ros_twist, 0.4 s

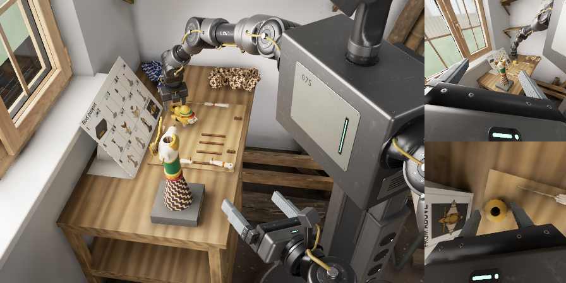R 196 -839 783, -4 -26 -97, -99 16 0, 67. L 379 128 1305, 7 -100 -7, -92 -4 -39, 110. Base. Camera 641 552 1941, -29 -66 -69, -90 44 -5

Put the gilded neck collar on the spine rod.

right_twist: {linear: {x: 0.000, y: 0.001, z: -0.001}, angular: {x: 0.00, y: 0.00, z: 0.00}}
right_gripper: {position: 0.027}
left_twist: {linear: {x: 0.000, y: 0.000, z: 0.000}, angular: {x: 0.00, y: 0.00, z: 0.00}}
left_gripper: {position: 0.110}
cmd_vel: {linear: {x: 0.000, y: 0.000}, angular: {z: 0.000}}
